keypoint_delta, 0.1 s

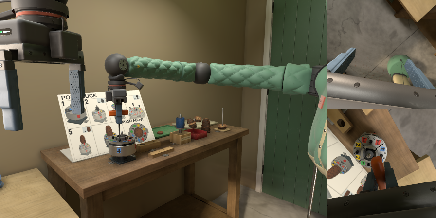R -175 174 841, 0 100 0, 34 0 -94, 15. L -169 55 326, 0 100 0, 30 0 95, 110. Base. Camera 350, 0 16 99, 100 1 0

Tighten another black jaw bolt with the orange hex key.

R500500500516499488486499513 L500500500
